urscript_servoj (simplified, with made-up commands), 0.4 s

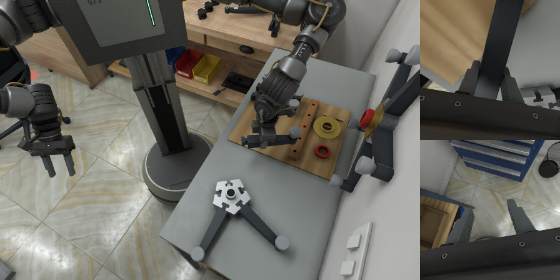R joints 101 29 -147 144 -70 -63 38, 412 -333 174, 55 -13 -82, -23 -97 0, 56. L joints 79 51 -103 107 -72 -13 43, 448 354 102, 0 0 -100, 98 -21 0, 33. Torso joints 914. Camera 896 90 884, -54 9 -83, 25 97 -7
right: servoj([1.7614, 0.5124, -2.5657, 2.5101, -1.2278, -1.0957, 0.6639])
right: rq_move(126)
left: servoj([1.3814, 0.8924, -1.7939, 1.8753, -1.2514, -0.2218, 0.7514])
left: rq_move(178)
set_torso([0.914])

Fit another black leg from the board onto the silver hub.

right: servoj([1.7629, 0.5069, -2.5705, 2.5134, -1.2294, -1.0982, 0.6735])
left: servoj([1.4118, 0.6673, -1.7914, 1.5179, -1.2434, -0.1114, 0.9138])
left: rq_move(208)
